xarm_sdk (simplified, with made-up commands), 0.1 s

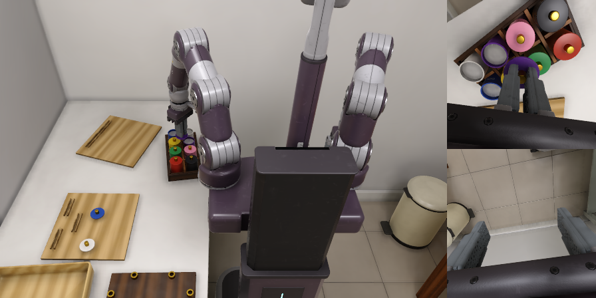R 310 -274 112, 0 0 -100, 0 100 0, 94. L 395 337 148, -2 1 -100, -81 59 2, 12. Base. Camera -732 190 1072, 74 -1 -67, -1 -100 1
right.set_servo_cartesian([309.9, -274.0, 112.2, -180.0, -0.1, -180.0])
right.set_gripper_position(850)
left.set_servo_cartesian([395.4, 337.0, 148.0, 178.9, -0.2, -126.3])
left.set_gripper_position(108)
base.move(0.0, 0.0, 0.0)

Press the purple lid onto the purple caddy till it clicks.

right.set_servo_cartesian([309.8, -274.0, 112.2, -180.0, -0.1, -180.0])
left.set_servo_cartesian([428.7, 320.4, 139.2, 179.6, -0.1, -126.3])
left.set_gripper_position(0)
base.move(-0.1, 0.0, 0.0)
